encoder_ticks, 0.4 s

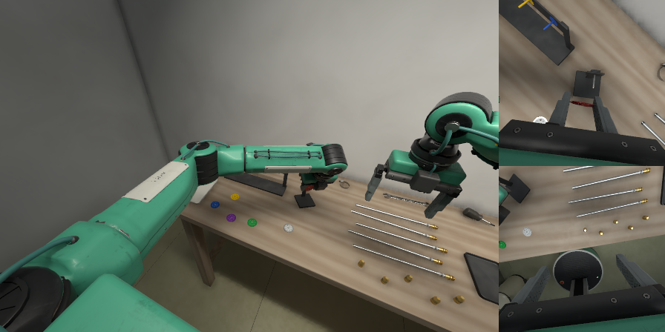R joints 99 37 -86 105 -80 97 -112, 554 -145 302, 0 0 -100, 0 -100 0, 110. L joints 79 15 -86 77 56 -90 95, 719 61 124, 33 22 -92, 54 -84 -1, 37. Torso joints 647. Camera 135 35 651, 71 33 -62, 42 -91 0
3179,2473,1070,3242,1134,3157,779,110,2944,2219,1066,2929,2681,1018,3126,37,647

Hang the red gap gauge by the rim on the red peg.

3178,2473,1070,3242,1133,3156,779,110,2953,2371,1075,3032,2720,1071,2978,27,648
